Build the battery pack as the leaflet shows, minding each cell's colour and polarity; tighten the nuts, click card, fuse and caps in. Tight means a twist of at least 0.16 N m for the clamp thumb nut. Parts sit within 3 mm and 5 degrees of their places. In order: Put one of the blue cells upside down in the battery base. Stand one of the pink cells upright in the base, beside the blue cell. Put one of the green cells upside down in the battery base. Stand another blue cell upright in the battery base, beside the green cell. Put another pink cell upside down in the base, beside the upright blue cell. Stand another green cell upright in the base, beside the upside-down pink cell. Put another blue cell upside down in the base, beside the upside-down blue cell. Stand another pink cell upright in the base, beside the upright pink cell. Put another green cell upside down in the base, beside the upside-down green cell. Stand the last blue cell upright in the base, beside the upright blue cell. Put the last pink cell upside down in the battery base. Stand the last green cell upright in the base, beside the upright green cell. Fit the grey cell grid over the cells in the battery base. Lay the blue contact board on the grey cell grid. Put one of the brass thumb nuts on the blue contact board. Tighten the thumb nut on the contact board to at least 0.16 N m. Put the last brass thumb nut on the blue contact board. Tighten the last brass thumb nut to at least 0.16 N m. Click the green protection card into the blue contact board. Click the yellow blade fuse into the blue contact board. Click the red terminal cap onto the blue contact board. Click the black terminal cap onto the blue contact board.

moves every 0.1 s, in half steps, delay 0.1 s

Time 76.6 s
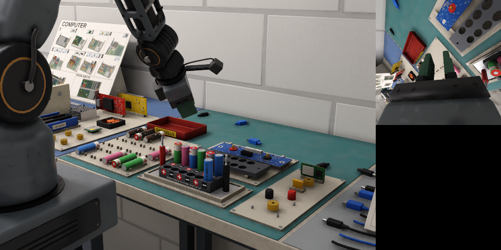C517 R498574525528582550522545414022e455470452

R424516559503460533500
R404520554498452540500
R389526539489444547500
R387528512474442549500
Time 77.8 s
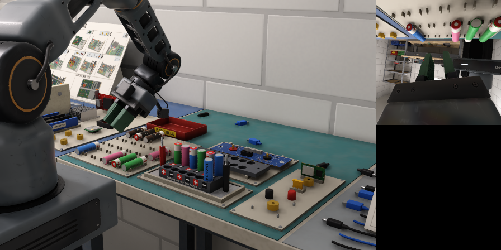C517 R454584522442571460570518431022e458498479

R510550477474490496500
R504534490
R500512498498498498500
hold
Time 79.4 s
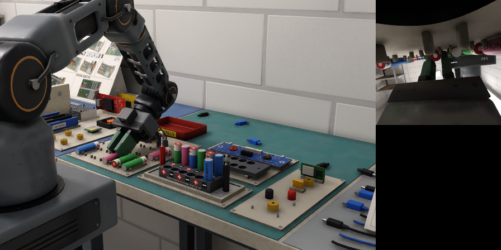C517 R456598515450562439577500436016e458513485

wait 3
R502466498
R505430495501504496500
R519412483507512481500
R537412469512520463500
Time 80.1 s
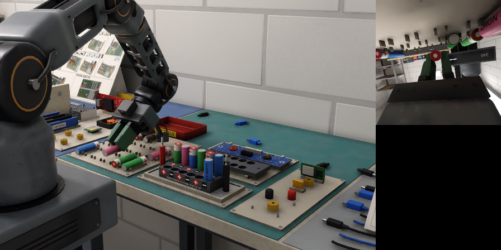C517 R457591515450563440576499435016e458507483

R554436454517528446500
R564466443520534436500
R568482440521536432500
R572484439521536430500
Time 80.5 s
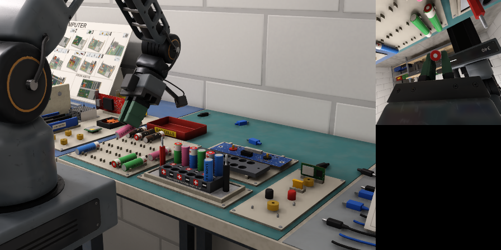C517 R467577505467585459557483420016e456482467

R574484439523538429500
R574484439523538431500
R572484439521536432500
R570482442521536432500
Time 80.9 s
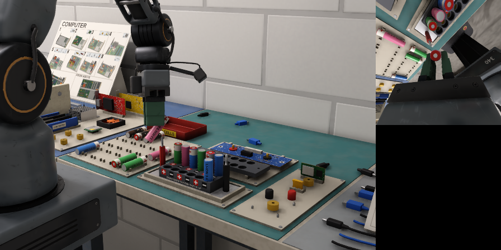C517 R483574492507597479520478405016e451467449

R565488448518532438500
R558498451517528446500
R549522459513524454500
R538546467510520463500
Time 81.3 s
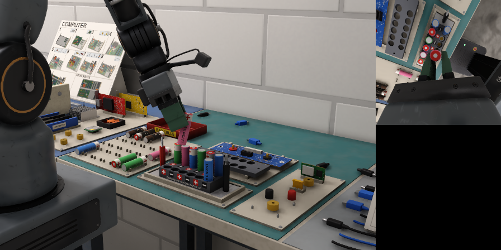C517 R497572479545588486487490401016e448462441

R523564481508512477500
R511568492504506488500
R503544496
hold
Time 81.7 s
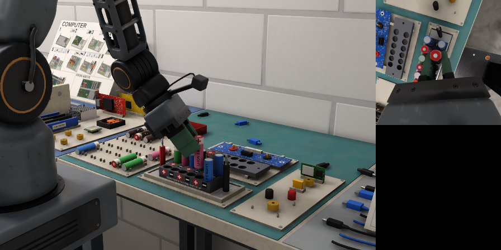C517 R503584474559579485476500403016e454468451

hold
hold
R504504501
R504506501
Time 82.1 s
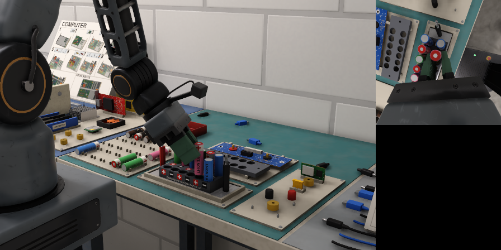C517 R503586474560579485476500403016e455470452

R504504501
R502504500
R500508498
R500510500
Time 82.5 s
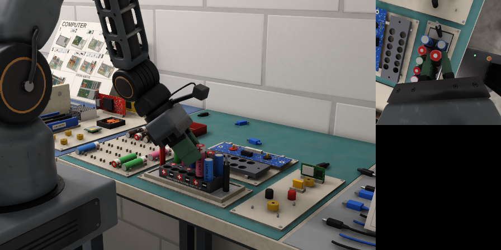C517 R504587474560579485476500403016e456470453

R500508500
hold
hold
hold
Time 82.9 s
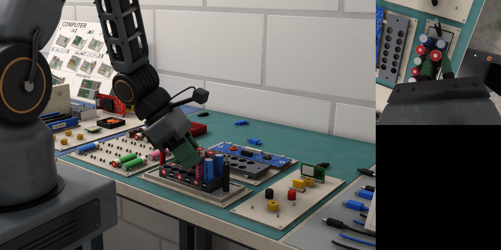C517 R504589474559579485476500403016e456471454

R502512500
R500524500500500498510
R500520500500500498506
R502510500500500500500
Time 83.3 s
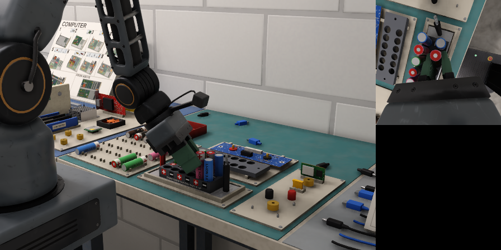C517 R504591474560579485476500403016e458473456

R502504500
hold
hold
hold
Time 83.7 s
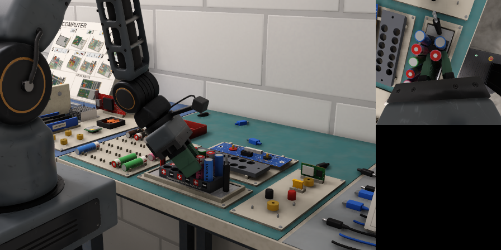C517 R504593474560579485476500403016e458474457

hold
hold
hold
R498468500
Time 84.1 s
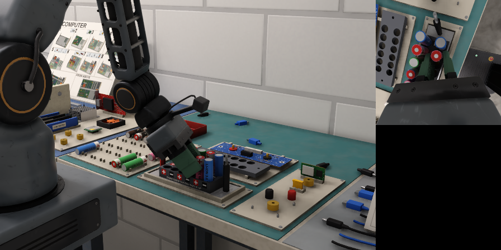C517 R504593474560579485476500403022e458474457

R498434502499500504500
R488418510496494512500
R481422519492488523500
R471446530488482535500
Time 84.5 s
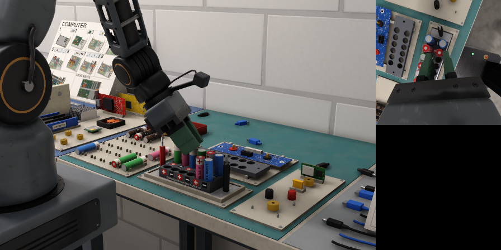C517 R502579476555582485479497402022e453467448

R462474536485476542500
R452494545482472550500
R445504550481468558500
R439510553479464568500
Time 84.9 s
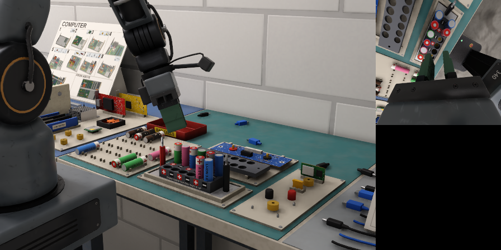C517 R493573484528594483501482402022e449464443

R434512556479462572500
R432510558476460573500
R432506556476460573500
R435506554476460573500
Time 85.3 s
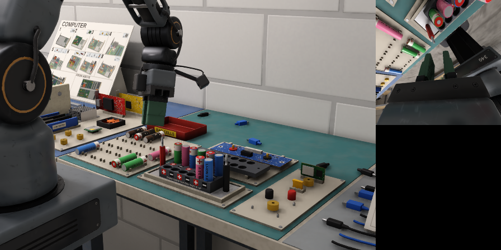C517 R479575496485594468541477412022e454471455

R437512553476460573500
R442538549477464567500
R451564541481470558500
R470578524486480536500
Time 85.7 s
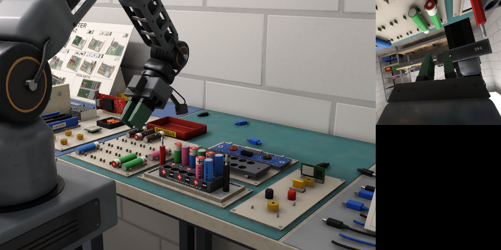C517 R466580508454570446572494431022e460490473

R487576508493492517500
R496550499497498506500
hold
hold
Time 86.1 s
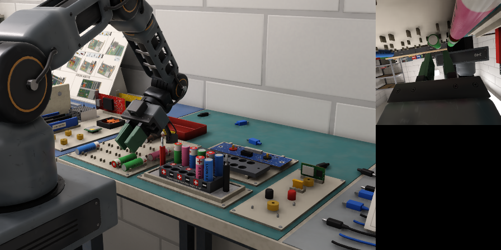C517 R463593510449561439577500436022e462507482

hold
R500514500
R500528500
R500530500500498500500
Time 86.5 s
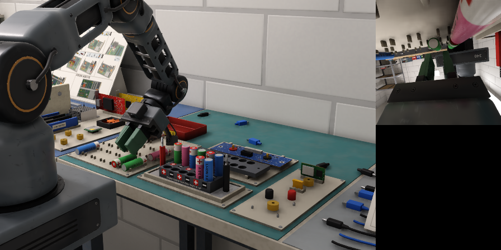C517 R463595510449561439577500436022e462508482

R500522500
R500510500
R500504500500500500478
hold
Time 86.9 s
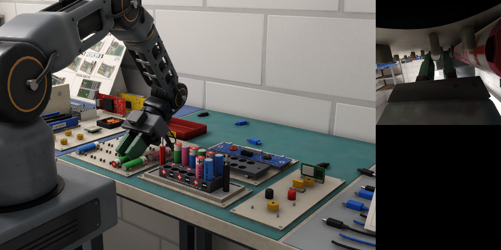C517 R463598510450561439577500437022e462512483

R498502500
hold
hold
hold
hold
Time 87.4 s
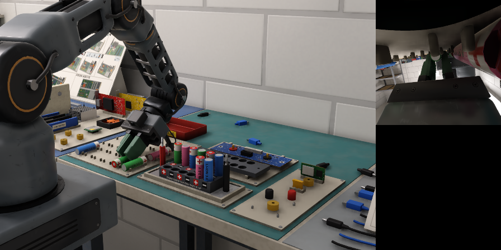C517 R463599510450561439577500437016e462512483

hold
R500466500500502498500
R502430498503504494500
R514410486509510479500
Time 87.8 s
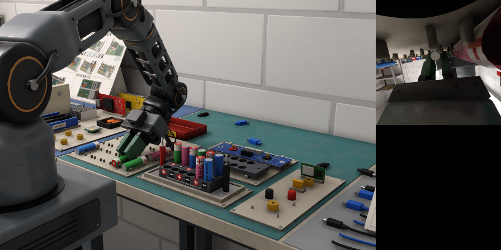C517 R463596510450562439577499436016e462509483

R530412474512520461500
R544436462519528446500
R552466456522534437500
R554482452523536433500
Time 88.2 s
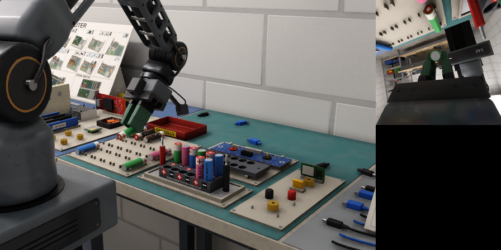C517 R468579505462579453565487425016e459486470

R556486450523536431500
R558484451525536431500
R558482453525536431500
R556482452523536433500
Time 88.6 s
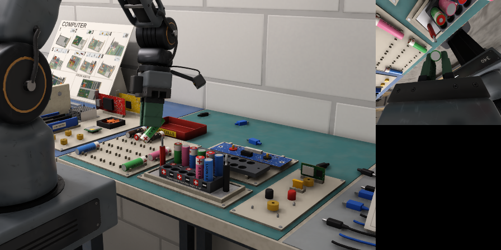C517 R481575494498597476531478408016e452469452

R554484454522534437500
R549488459519530442500
R542498464516526448500
R537524469513522456500
